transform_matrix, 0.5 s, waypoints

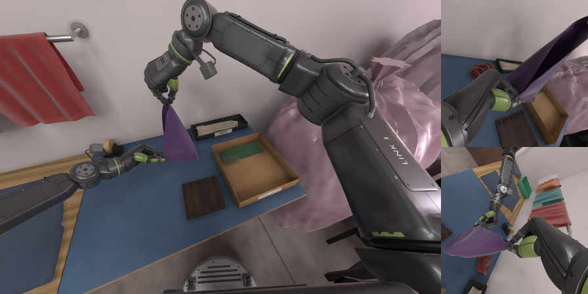R 522 139 1199, 38 15 -91, -36 93 0, 0, tips 16 39 125, 17 54 126, 6 45 63, -10 43 56, -22 42 51. L 474 196 992, 4 -93 -37, -100 -7 6, 0, tips 15 -39 125, 16 -52 126, 6 -45 63, -10 -43 56, -22 -42 51. Base. Head -3 46. Camera 104 -1 1424, 69 -4 -72, -5 -100 0
right matrix: -0.852 -0.361 0.379 0.522 -0.329 0.933 0.149 0.139 -0.407 0.002 -0.913 1.199; gripper: 0.000; thumb: 0.016 0.039 0.125; index: 0.017 0.054 0.126; middle: 0.006 0.045 0.063; ring: -0.010 0.043 0.056; little: -0.022 0.042 0.051
left matrix: 0.078 -0.996 0.045 0.474 -0.369 -0.071 -0.927 0.196 0.926 0.056 -0.373 0.992; gripper: 0.000; thumb: 0.015 -0.039 0.125; index: 0.016 -0.052 0.126; middle: 0.006 -0.045 0.063; ring: -0.010 -0.043 0.056; little: -0.022 -0.042 0.051
base: 0.000 0.000 0.000
head: -0.050 0.804

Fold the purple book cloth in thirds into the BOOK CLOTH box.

right matrix: -0.867 -0.323 0.380 0.525 -0.289 0.946 0.144 0.127 -0.406 0.015 -0.914 1.201; thumb: 0.017 0.061 0.117; index: 0.021 0.032 0.117; little: -0.021 0.042 0.051
left matrix: 0.063 -0.998 0.029 0.476 -0.392 -0.052 -0.918 0.191 0.918 0.047 -0.395 0.998; thumb: 0.017 -0.059 0.117; index: 0.021 -0.031 0.116; middle: 0.006 -0.044 0.063; little: -0.021 -0.041 0.052
head: -0.052 0.804
